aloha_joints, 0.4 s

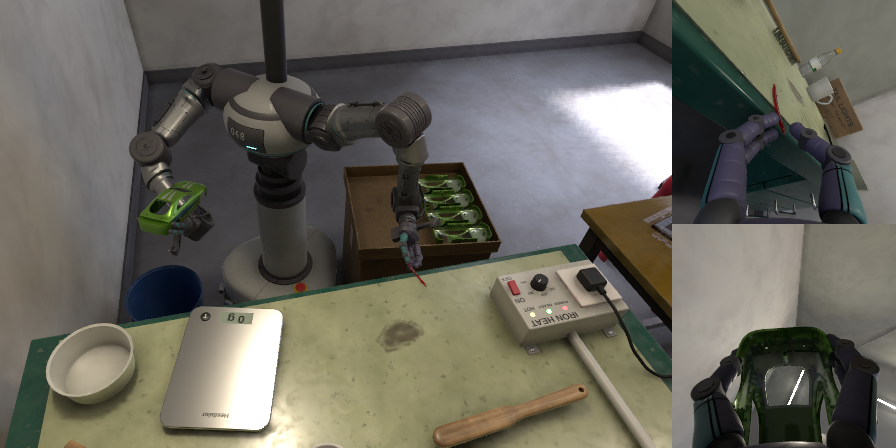R joints 68 11 72 83 111 -89 34, 423 15 813, 70 18 69, -25 97 0, 64, tips 0 -38 96, 8 37 97, -8 38 97. L joints 157 49 -72 130 -50 92 148, 197 488 768, 86 49 -13, 38 -47 80, 8, tips 0 10 96, 8 -10 97, -8 -9 97. Torso joints 104. Camera 819 663 1491, -62 -35 -70, -52 85 3
[2.732, 0.859, -1.264, 2.275, -0.864, 1.608, 2.580, 0.10, 0.000, 0.010, 0.096, 0.008, -0.010, 0.097, -0.008, -0.009, 0.097, 1.194, 0.198, 1.264, 1.441, 1.933, -1.552, 0.599, 0.77, 0.000, -0.038, 0.096, 0.008, 0.037, 0.097, -0.008, 0.038, 0.097, 0.104]

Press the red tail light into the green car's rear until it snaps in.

[2.659, 0.851, -1.223, 2.240, -0.834, 1.621, 2.628, 0.10, 0.000, 0.010, 0.096, 0.008, -0.010, 0.097, -0.008, -0.010, 0.097, 1.196, 0.200, 1.265, 1.446, 1.937, -1.549, 0.595, 0.59, 0.000, 0.000, 0.088, 0.008, 0.010, 0.093, -0.008, 0.005, 0.094, 0.104]
